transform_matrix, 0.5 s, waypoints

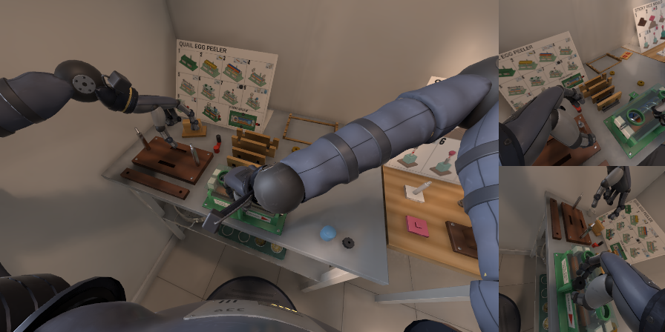R 340 57 117, 1 -1 -100, 77 64 0, 33, tips 15 22 125, 25 71 126, 6 70 125, -10 40 60, -22 40 54. L 484 227 193, -17 -39 -91, -91 42 0, 64, tips 15 -7 124, 24 -86 125, 7 -86 126, -10 -40 66, -22 -39 59. Base. Head 6 52. Camera 125 7 543, 61 7 -79, 11 -99 0
right matrix: -0.635 0.772 0.009 0.340 0.772 0.635 -0.007 0.057 -0.011 0.002 -1.000 0.117; gripper: 0.033; thumb: 0.015 0.022 0.125; index: 0.025 0.071 0.126; middle: 0.006 0.070 0.125; ring: -0.010 0.040 0.060; little: -0.022 0.040 0.054
left matrix: -0.379 -0.909 -0.173 0.484 -0.822 0.417 -0.387 0.227 0.424 -0.004 -0.906 0.193; gripper: 0.064; thumb: 0.015 -0.007 0.124; index: 0.024 -0.086 0.125; middle: 0.007 -0.086 0.126; ring: -0.010 -0.040 0.066; little: -0.022 -0.039 0.059
base: 0.000 0.000 0.000
head: 0.109 0.913

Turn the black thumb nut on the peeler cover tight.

right matrix: -0.995 0.100 0.008 0.340 0.100 0.995 0.001 0.057 -0.008 0.002 -1.000 0.116; gripper: 0.034; index: 0.024 0.070 0.126; middle: 0.006 0.071 0.125; ring: -0.010 0.041 0.064; little: -0.022 0.040 0.058
left matrix: -0.379 -0.909 -0.174 0.484 -0.822 0.417 -0.387 0.228 0.424 -0.004 -0.906 0.193; gripper: 0.065; index: 0.023 -0.086 0.126; middle: 0.007 -0.087 0.126; ring: -0.010 -0.041 0.065; little: -0.021 -0.040 0.059
